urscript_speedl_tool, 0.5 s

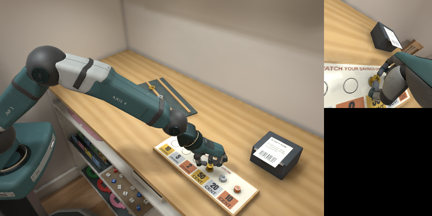R 123 662 549, 0 100 0, 100 0 -5, 9, tips 18 30 107, 18 63 108, 7 45 63. Camera 694, -3 60 80, 100 6 0

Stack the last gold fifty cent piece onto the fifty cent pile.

speedl(in_tool([0.000, -0.001, 0.013, 0.00, 0.00, 0.00]), a=5)
rq_move(241)
set_thumb([0.000, 0.000, 0.000])
set_index([0.000, 0.000, 0.000])
set_middle([0.000, -0.002, 0.005])
